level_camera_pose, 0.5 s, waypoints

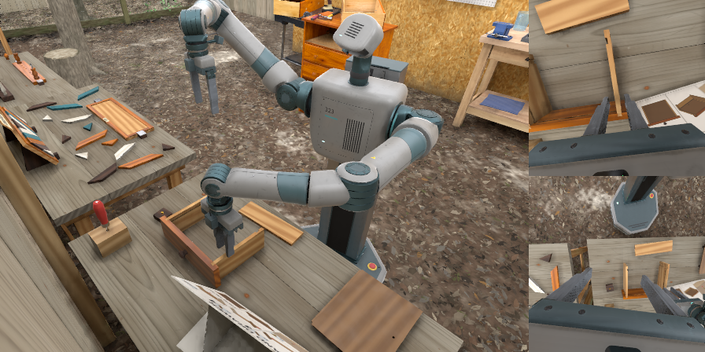R -198 519 1052, 5 100 -8, 56 -9 -82, 115. L -118 791 656, 0 100 0, 69 0 -72, 35. Base. Camera 911, 0 62 79, 100 0 0
R450630513505600492556491418115 L470698414500600500569500428035 B500500500

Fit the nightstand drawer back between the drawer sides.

R451630513505600493556491418059 L478696423500600500545500411087 B500501500
